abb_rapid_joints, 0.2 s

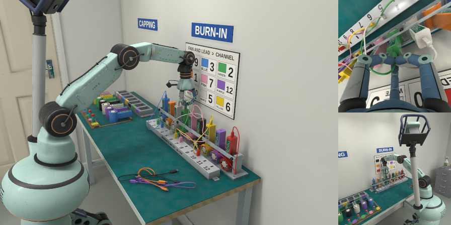R joints -8 40 54 -5 77 -21, 612 72 187, 0 -6 -100, 87 50 -3, 2, tips 0 -8 132, 8 5 132, -7 5 133. Torso joints 208. Base. Camera -134 -1077 683, 45 81 -37, 87 -49 -1
MoveAbsJ [-8.1,39.8,53.9,-4.8,76.7,-20.7], vmax, fine, tool0;
g_MoveTo 1.5;
Set_thumb [0.0,-8.0,132.4];
Set_index [8.1,5.3,132.0];
Set_middle [-7.1,4.7,132.8];
Set_torso [207.9];
Set_base [0.0,0.0,0.0];

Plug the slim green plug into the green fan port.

MoveAbsJ [-7.9,40.3,54.2,-4.9,76.1,-20.9], vmax, fine, tool0;
g_MoveTo 0.0;
Set_thumb [0.0,1.4,126.9];
Set_index [-4.4,-2.2,123.5];
Set_middle [5.9,-3.3,123.3];
Set_base [-0.1,-0.1,0.0];
